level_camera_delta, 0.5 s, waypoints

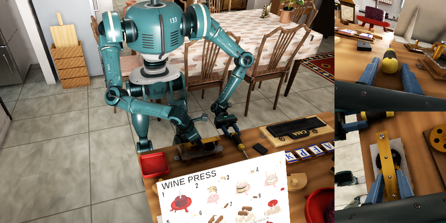R 136 739 729, 49 86 14, 28 0 -96, 27. L 322 798 839, 22 4 -97, -97 0 -22, 46. Base. Camera 816, -1 61 79, 100 1 0

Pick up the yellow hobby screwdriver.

R500487500500500500517 L509504462500500500460 B500500500
